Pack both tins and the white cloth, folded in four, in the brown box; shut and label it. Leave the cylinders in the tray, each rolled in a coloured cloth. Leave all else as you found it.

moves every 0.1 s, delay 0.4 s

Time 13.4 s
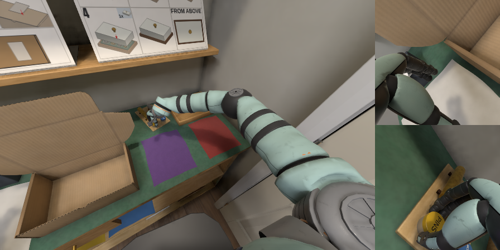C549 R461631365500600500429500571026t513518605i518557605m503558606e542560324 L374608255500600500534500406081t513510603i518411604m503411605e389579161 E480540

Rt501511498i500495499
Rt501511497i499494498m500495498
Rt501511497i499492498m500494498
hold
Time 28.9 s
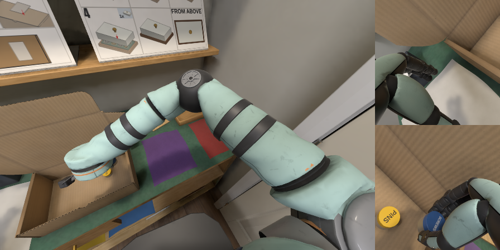C549 R434621303501600500453500588022t513520604i517554605m503556605e507543308 L374608255500600500534500406081t513510603i518411604m503411605e389579162 E480540

Rt501510498i500493498
R502499499
Rm500496499
hold
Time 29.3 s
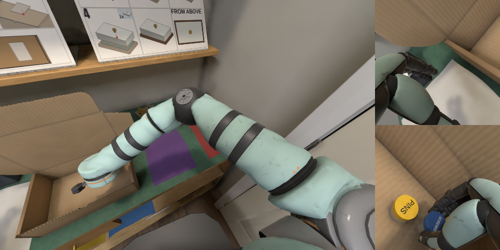C549 R433630303500600500453500588022t512520604i518554605m503557605e506551307 L374608255500600500534500406081t513510603i518411604m503411605e389579162 E480540

R501501500
R501504500
R501505499
R501504499
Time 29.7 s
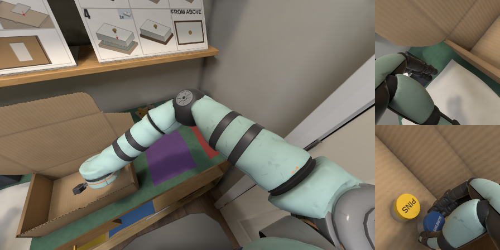C549 R434631303500600500453500588023t512520604i518554605m503557605e506551308 L374608255500600500534500406081t513510603i518411604m503411605e389579162 E480540

R501502500
hold
hold
R502499499t501508498i500495498m500497499
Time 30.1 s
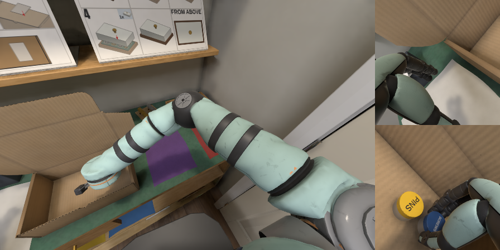C549 R433633303500600500453500588023t512520604i518554605m503557605e506553307 L374608255500600500534500406081t513510603i518411604m503411605e389579162 E480540

Rt500503500i500498500m500499500
Rt500499500i500501500m500501500
Rt500499500i500501500m500502500
Rt500498500i500502500m500502500
